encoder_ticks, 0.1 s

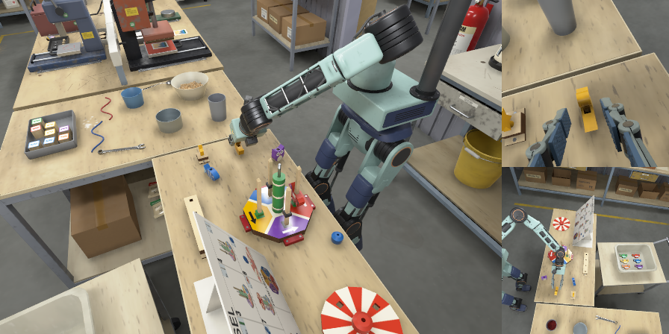R joints -55 65 -55 103 14 45 -82, 494 -47 74, -3 -65 -76, -100 5 0, 44. Torso joints 429. Base. Camera 756 771 743, -25 -69 -68, -93 37 -3
1419,2785,1426,3218,2211,2556,1112,44,429,0,0,2048

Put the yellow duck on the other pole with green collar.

1423,2790,1430,3218,2213,2549,1113,44,429,0,0,2048
